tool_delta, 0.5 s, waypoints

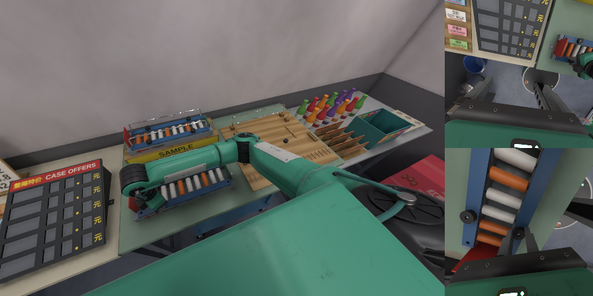R -242 581 199, -1 100 1, 79 1 -62, 25. L -493 303 45, 0 100 0, 93 0 38, 110. Base. Head -22 50. Camera 1476, 0 77 64, 100 0 0

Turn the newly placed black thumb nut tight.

R500500500500500506507 L500501500500500500500 B500500500 E500500
